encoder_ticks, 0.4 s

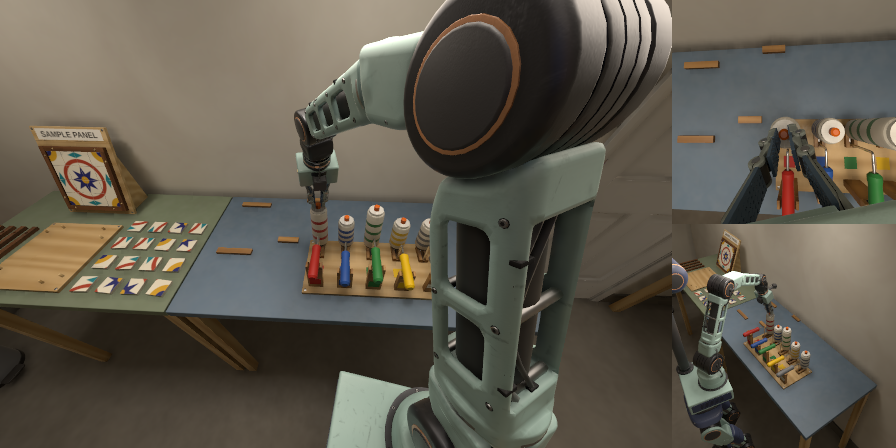R joints -31 21 6 98 -9 44 19, 503 314 235, 29 12 -95, 39 -92 0, 16. Torso joints 397. Base. Camera -2 152 675, 68 14 -71, 21 -98 0
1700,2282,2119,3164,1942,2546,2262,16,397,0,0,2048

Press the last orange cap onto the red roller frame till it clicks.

1703,2282,2120,3163,1944,2547,2259,31,397,0,0,2048
